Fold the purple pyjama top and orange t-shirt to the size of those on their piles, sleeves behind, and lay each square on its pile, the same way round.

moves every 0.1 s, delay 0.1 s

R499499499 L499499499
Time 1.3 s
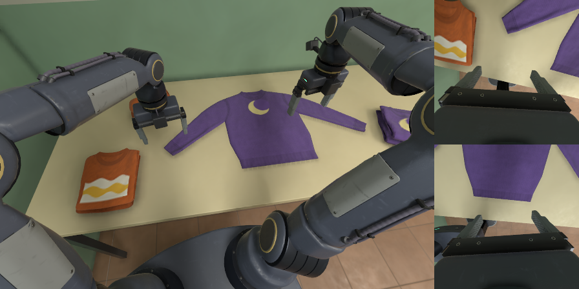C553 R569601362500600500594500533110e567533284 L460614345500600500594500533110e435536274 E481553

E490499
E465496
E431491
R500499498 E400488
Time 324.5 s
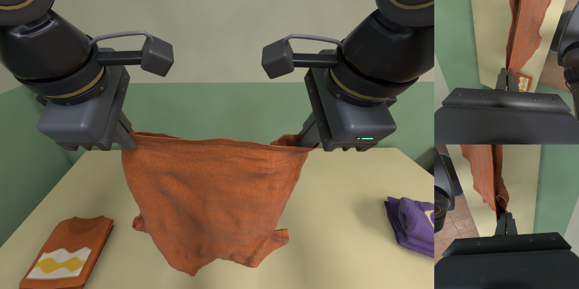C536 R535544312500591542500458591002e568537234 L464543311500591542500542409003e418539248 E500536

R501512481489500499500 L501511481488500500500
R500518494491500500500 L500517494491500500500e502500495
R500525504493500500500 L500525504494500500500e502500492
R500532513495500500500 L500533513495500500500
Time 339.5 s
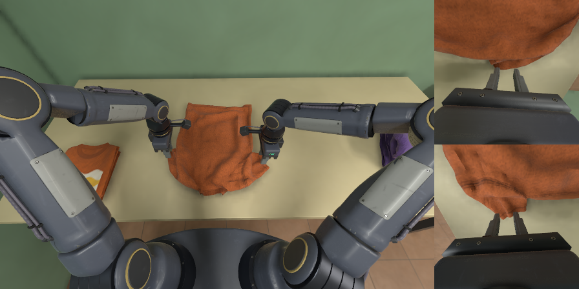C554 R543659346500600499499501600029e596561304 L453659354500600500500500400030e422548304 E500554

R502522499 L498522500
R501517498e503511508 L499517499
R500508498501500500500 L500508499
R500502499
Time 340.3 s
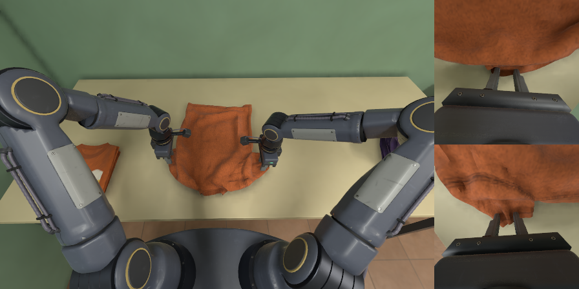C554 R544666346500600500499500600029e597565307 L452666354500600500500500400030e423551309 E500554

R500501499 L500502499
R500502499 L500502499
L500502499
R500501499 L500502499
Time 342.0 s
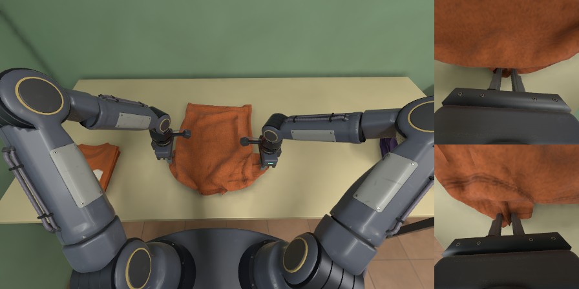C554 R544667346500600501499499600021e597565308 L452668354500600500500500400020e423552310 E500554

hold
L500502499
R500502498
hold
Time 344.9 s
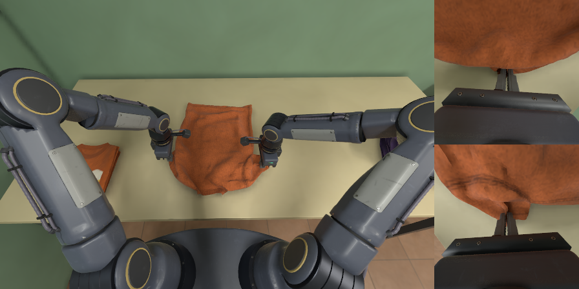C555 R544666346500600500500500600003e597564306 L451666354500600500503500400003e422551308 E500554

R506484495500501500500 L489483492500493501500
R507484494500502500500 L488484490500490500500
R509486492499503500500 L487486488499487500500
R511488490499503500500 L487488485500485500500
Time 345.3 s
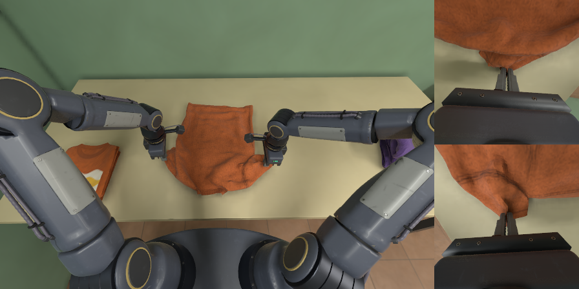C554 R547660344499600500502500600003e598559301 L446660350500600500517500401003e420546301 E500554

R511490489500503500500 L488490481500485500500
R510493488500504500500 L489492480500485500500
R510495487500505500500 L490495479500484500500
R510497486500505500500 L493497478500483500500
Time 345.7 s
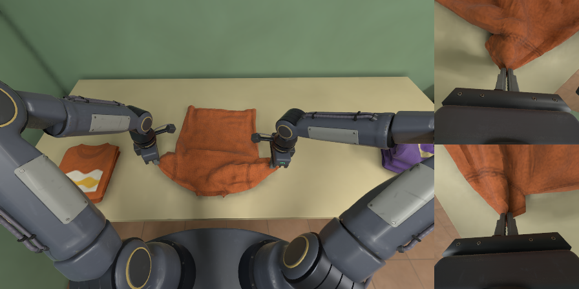C554 R552657338499600500509500600003e600555294 L441656342500600500542500409003e419541293 E500554

R508498485500505500500 L495498478500484500500
R506498486500504500500 L496498481500487500500
R504499489500503500500 L497499486499490500500
R502500494 L499500492
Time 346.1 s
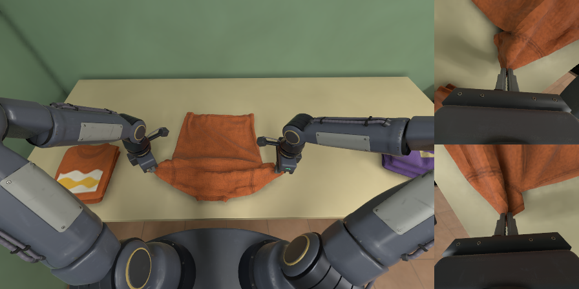C554 R555656334499600500514500599003e600552288 L440656335500600499557500418003e419539288 E500554

L500500497500498500500
R500499499
hold
hold
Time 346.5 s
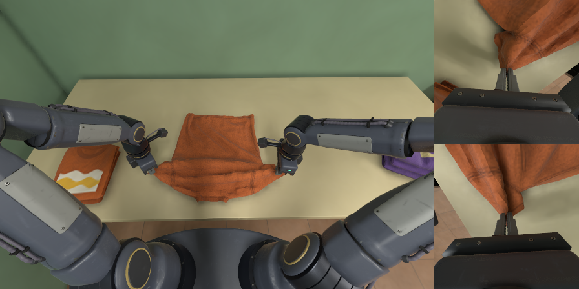C554 R555656333499600500514500599003e600551288 L440656335500600500558500418003e420538287 E500554

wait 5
R501502499 L501501497
R502504499 L502504495500501500500
R502506499500500499500 L503507493
R503508500 L504509492501501500500
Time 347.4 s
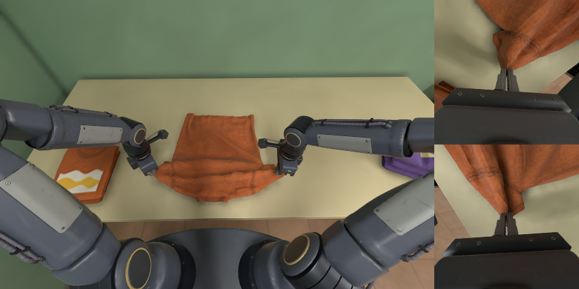C554 R555658333500600500514500599003e600552289 L440658333500600500557500418003e420539288 E500554

R503510500e504508506 L504510491501501500500
R503510499e505508506 L504510491
R502510498e503506506 L504511492500501500500
R502510498e502505506 L504511493500502500500
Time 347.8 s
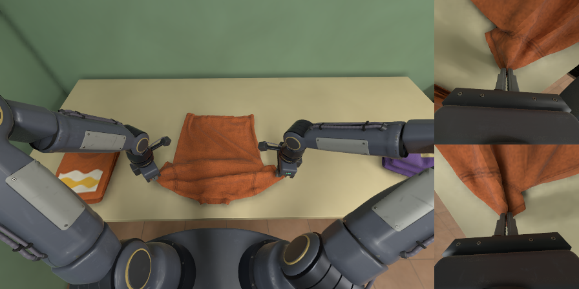C554 R557662333500600500514500599003e601555291 L442663330500600500555500417003e421539290 E500554

R502509498e502506505 L503509495
R502507498 L502507496
hold
R500501499
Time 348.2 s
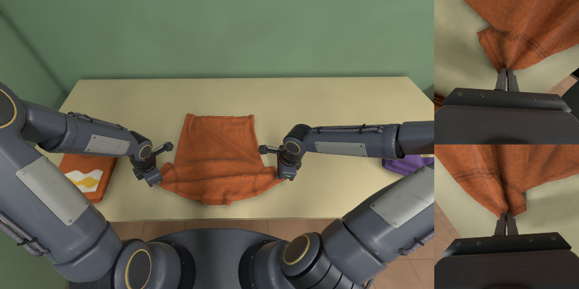C554 R557665333500600500514500599003e602557293 L443666328500600500555500416003e421540293 E500554

hold
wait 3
R500499499501500499510 L500500499500500500510
R500499499501500499524 L500500499500500500525
hold
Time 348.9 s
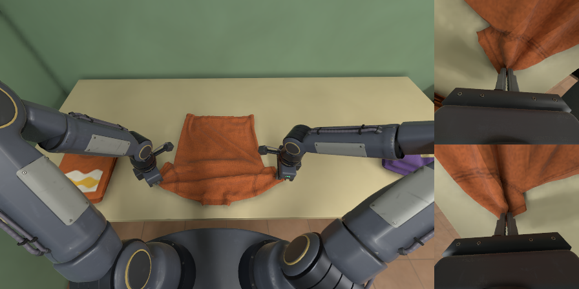C554 R557665333501600501514499599013e602556293 L443666328500600500554500416003e422540293 E500554

R500498500500500500523 L499498500500501500526
R500491500 L500491500500503500500
R499484499 L500484500500504500500
R499480499500501500500 L499480500500504500500
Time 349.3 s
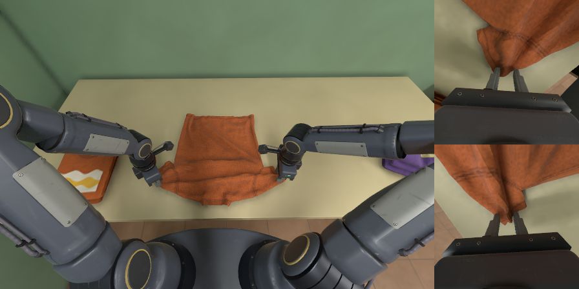C554 R557662333501600500514499599030e601554291 L443662329500600500551500414029e421539290 E500554

R500479499 L499480501500505500500
R500479500500502500500 L499480502500506500500
R500480501 L500480502500506500500
R500481502500502500500 L499481503500505500500
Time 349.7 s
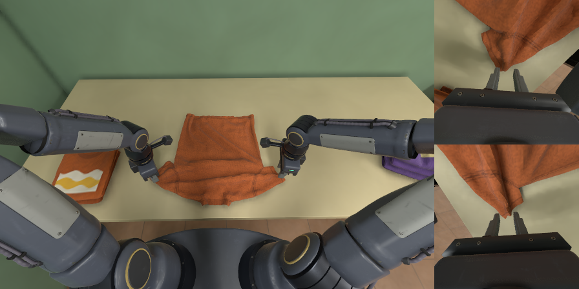C554 R557653334501600500516499599030e599550285 L443653330500600500544500410029e420537283 E500554

R501481503500503500500 L499481503500506500500
R501481503500503500500 L498481503500506500500
R500482504 L498482503500505500500
R500484503500502500500 L499485503500504500500
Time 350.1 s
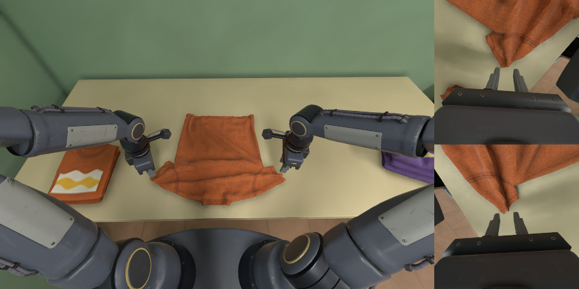C554 R557645335501600500520500598030e597546281 L442645332500600500536500407029e419535278 E500554

R500489502 L499489502500503500500
R500494501 L499494501500502500500
R500498500
hold
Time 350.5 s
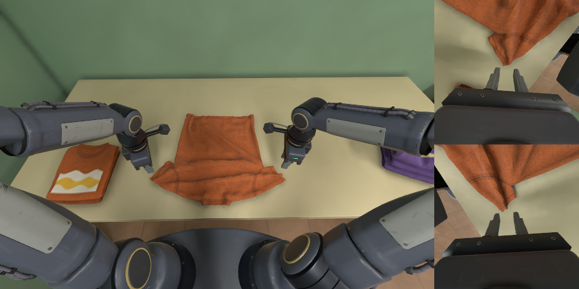C554 R558643336501600500521500598030e596545280 L442643332500600500534500406029e419535276 E500554

hold
L500499499
hold
R498499501500502500504e503503503 L503499498500498500505
R496499505500505500500 L507500497500495500500
R492500509500509500512 L513500495500492500513
R487500514501514500500 L519500494500488500500
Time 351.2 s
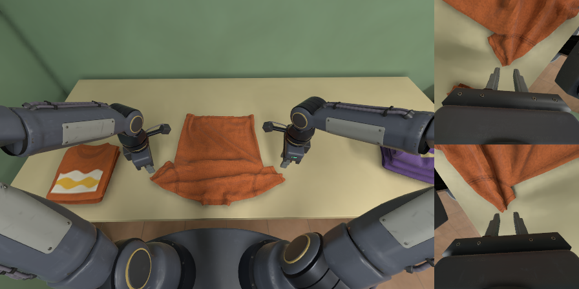C554 R556643338501600500528500596042e597547283 L445643331500600500540500408029e420535277 E500554

R484500516501516500508 L522500493500485500521
R482500517500517501500 L523501493500484500500
R481501516500517501509 L523501493500484500508
R480502515500517500500 L523501493500485500500
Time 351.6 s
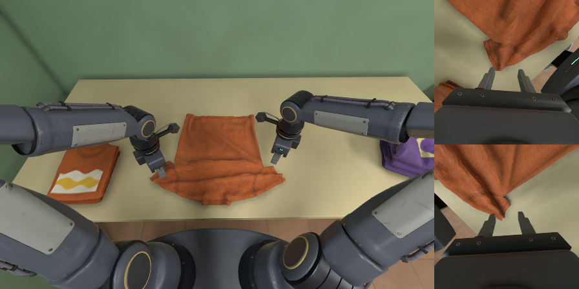C554 R550643345500600500547500588056e594550292 L453644329500600500557500418057e423534279 E500554

R480502514500516500508 L523502493500485499508
R479501514500516500500 L523502494500484499500
R479501513501516500508 L523502494500484500508
R478502513501517500500 L524502494500485500500
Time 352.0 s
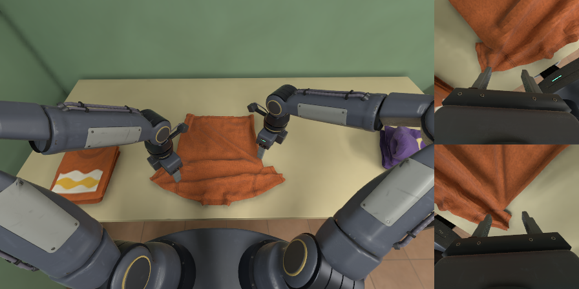C554 R540644352500600500569500572075e589552301 L464645326500600500576500435074e426534282 E500554

R477503512500517501507e488508520 L524502494500485500507
R476502511500516501500e487509519 L523502494500485500500
R474502511500516500505 L524503495501485499505
R470503511500516500500 L525504495501485499500
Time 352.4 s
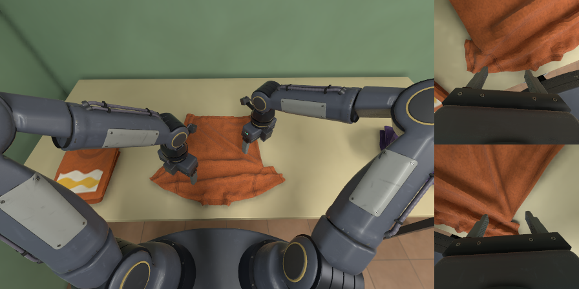C554 R531646356500600500583500556087e583555309 L473646324499600500587501451086e432534285 E500554

R466505512501517500505 L527504495500485500505
R463506512501517500500 L529506495499486500500
R463506511500517500504 L529507494500486499505
R465507509500516500500 L527508495500486499500
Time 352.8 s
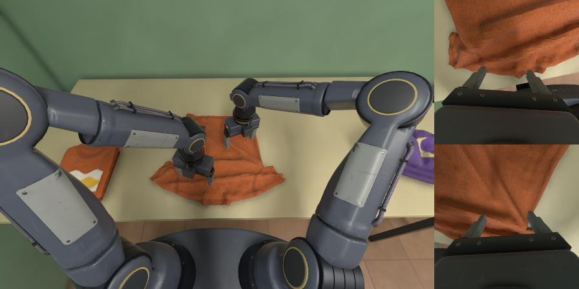C554 R517648362500600500594500534096e571558317 L485648323499600500596500471096e441535290 E500554

R467509508501516501505 L525510495500486500504
R472511507501516501500e478511514 L520512496500486500500
R478515505500515500503e481513514 L516515496501487500503
R484521502500513500500 L511520496500489500500
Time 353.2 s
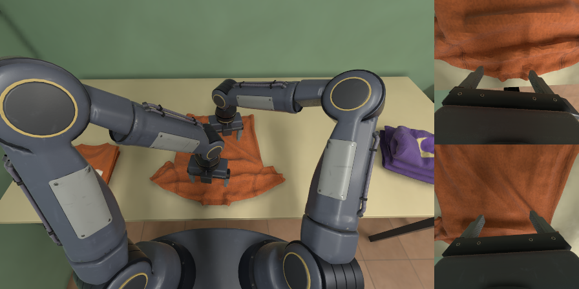C554 R503654366500600500600500508104e561563324 L495654321500600500600500494103e451536295 E500554

R491525500500509500500 L506525496500493499500
R496527500 L503527497
R498522500 L501522498
R500511499 L500511499500500500500
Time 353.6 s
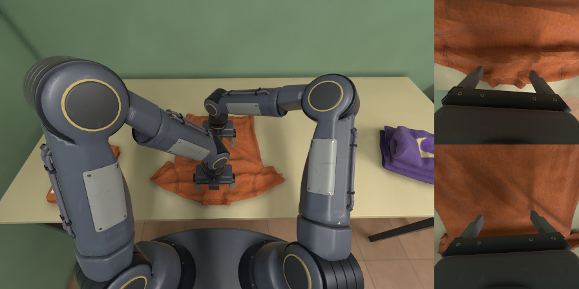C555 R500664366500600500600500500104e557568327 L497665320500600500600500500103e459540300 E500554

hold
hold
hold
hold
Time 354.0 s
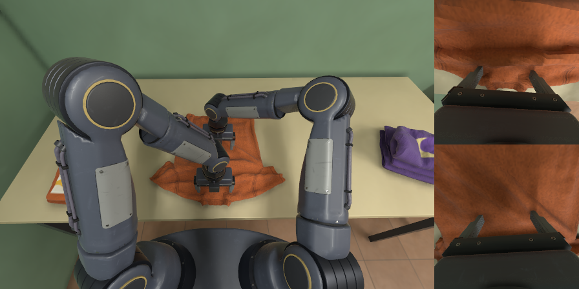C554 R500665366500600500600500500104e557568327 L497665320500600500600500500103e459541301 E500554

R500502500 L500502498
R500505501501500500500 L500505498
R500504504 L500505497
R500502508 L500503496
R499500512 L500500495
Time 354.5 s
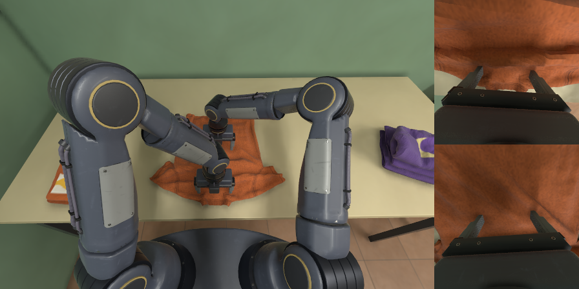C555 R500667367500600501600500500104e556569328 L497667319500600500600500500103e461541301 E500554

R500500514 L500500495
R500499514 L500500496
R500499514 L500500497
R500499514 L500499497
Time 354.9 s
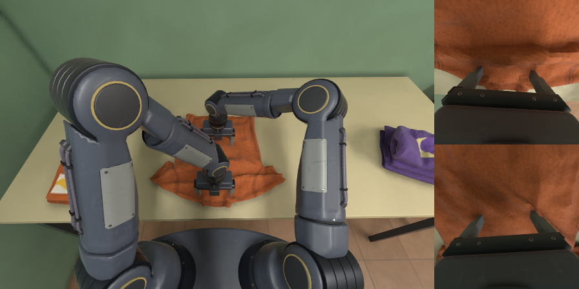C555 R500667373500600500600500500104e555572330 L497667318500600500600500500103e461541301 E500554

R500499513
R500499513
R499498512
R499497510e499509504
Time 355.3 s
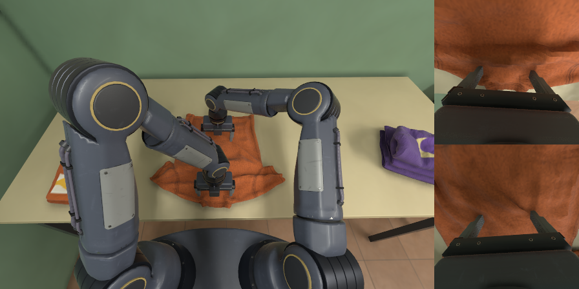C555 R500667379500600500600500500104e553575332 L497667317500600500600500500103e461541300 E500554

R499496507e500507503
hold
hold
hold
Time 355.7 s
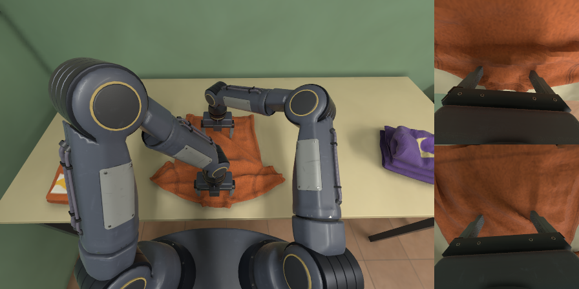C555 R500666382500600500600500500104e553577332 L497667317500600500600500500103e461541300 E500554

hold
R500501500 L499500499
R500502500500499500500
R500502499
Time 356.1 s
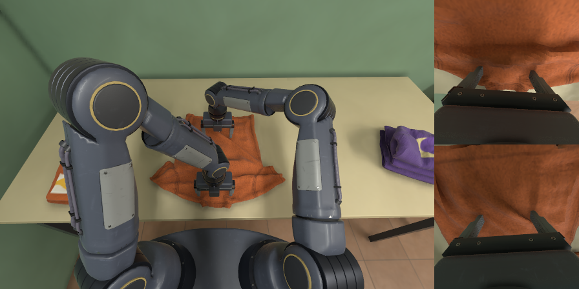C555 R500666382500600500600500501104e553577332 L497667317500600500600500500103e461541300 E500554

R501502499 L500501499501500501500
R501502499
R500502499
hold
